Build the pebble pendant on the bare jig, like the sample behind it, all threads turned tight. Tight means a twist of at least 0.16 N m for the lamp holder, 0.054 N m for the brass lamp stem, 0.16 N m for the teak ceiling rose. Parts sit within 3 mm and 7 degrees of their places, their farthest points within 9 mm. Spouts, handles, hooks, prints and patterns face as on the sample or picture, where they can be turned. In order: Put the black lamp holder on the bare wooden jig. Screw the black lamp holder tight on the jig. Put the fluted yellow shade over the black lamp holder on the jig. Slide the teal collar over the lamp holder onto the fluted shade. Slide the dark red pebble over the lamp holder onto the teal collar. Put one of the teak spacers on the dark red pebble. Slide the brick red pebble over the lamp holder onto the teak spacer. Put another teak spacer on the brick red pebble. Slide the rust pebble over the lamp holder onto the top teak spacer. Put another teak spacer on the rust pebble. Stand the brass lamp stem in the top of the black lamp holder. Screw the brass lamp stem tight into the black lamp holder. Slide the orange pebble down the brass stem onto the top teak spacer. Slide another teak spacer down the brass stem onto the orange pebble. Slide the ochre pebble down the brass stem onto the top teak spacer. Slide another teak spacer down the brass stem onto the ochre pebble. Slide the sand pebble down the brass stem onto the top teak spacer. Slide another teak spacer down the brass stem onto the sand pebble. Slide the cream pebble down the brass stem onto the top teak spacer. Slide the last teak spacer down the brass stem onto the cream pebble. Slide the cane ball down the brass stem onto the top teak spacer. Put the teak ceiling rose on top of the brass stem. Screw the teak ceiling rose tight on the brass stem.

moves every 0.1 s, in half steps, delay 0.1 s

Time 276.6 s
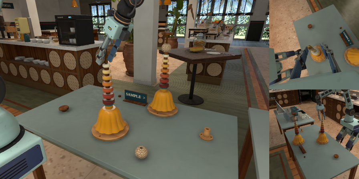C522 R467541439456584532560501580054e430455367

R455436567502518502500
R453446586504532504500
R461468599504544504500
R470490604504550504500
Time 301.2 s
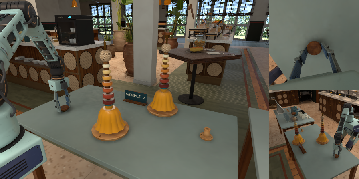C522 R390629486500600499550501587058e396500422

hold
R502482498
R504462496
R509428489
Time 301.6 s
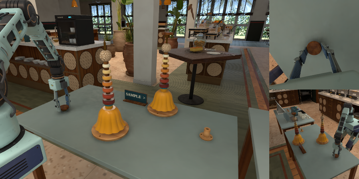C522 R390625486500600499550500587057e397497420

R516402482
R524382477500494500500e512422448
R531380472498488500500e518424444
R539380467498484500500
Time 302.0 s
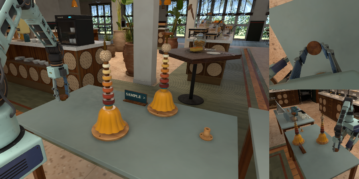C522 R394605482500600500547500588057e399485413

R546382465498480500500
R550386460498476500500
R552388458498474498500
R556392457498470498500
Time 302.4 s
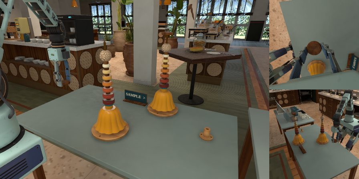C522 R405577473500600500530500595057e407466395

R560394457498468500500
R565398454498468500500
R567398454498466500500
R569400454498464500500
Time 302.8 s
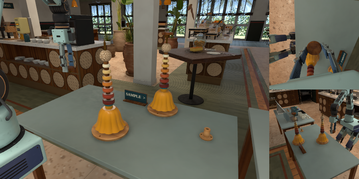C522 R419554463500600500506500600057e413457380

R573402453498462500500
R577406451500462498500
R581410451500460498500
R585414450498460498500
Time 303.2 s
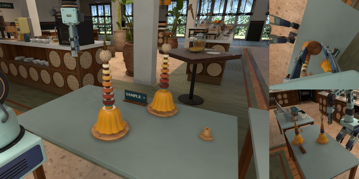C522 R435534453500600500477500597057e415453368

R589420450498458500500
R591428451500458500500
R595434451500458500500
R592452455498462498500
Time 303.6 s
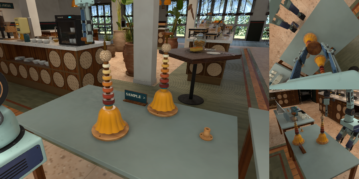C522 R455517442499600500448499585057e418452362

R581474467498470498500
R560490479500480498500
R537498488500488500500
R518500496
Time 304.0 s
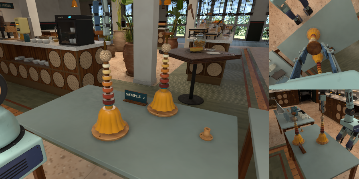C522 R468514437499600500435500576057e422452363

hold
R500500500500500498500
hold
hold
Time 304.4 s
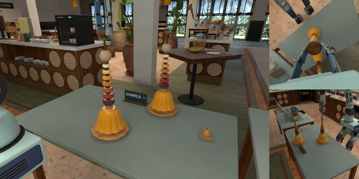C522 R469514437500600499434500575057e422452363

hold
R500502500
R500506500
R500508500
R498510500
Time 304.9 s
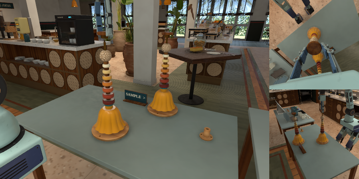C522 R469515437500600499434500575057e422452363

R498510500
R500510500
R500508500
R500508500
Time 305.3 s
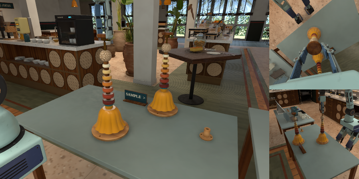C522 R469517437500600499434500575057e422452363

R500506500
R500506500
R500500502
hold
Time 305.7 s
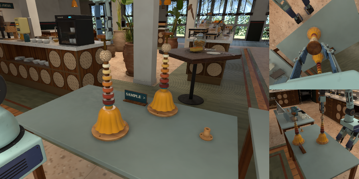C522 R469518437500600500434500575057e422452363

hold
hold
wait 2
R502500500500530500500
R502502500500562500500
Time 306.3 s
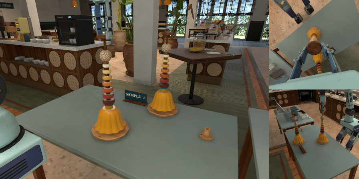C522 R469518437500600500436500577057e422452363

R500502502500588500500
R500502502500604500500
R502502500500610500500
R502502500500610500500
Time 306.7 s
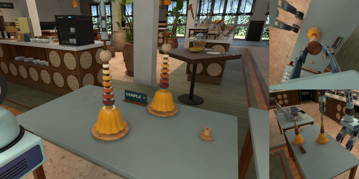C522 R469518437500600499499501600057e421452363

R502502500500612500500
R500502500500612500500
R500502500500612500500
R500502500500612500500
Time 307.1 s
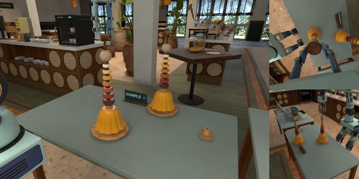C522 R469518437500600499573501568057e420452364

R500502500500612500500
R500502500500612500500
R500502500500612500500
R500502500502612500500
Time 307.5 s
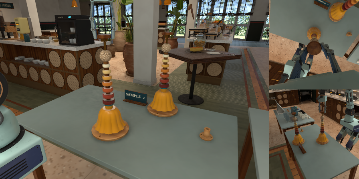C522 R469518437500600499600500492057e420452365

R500502500502612500500
R500502500500614500500
R500502502500612500500
R500502500500612500500
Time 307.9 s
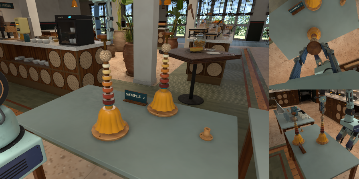C522 R469518437500600499560499420057e419452365

R500502500500610500500
R500502500500610500500
R500502502500612500500
R500502502500614500500
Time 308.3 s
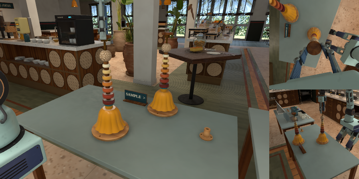C522 R469518437499600499483499402057e418453366

R500502502500612500500e489500505
R500502500500612500500
R498502502500612500500
R500502502500612500500
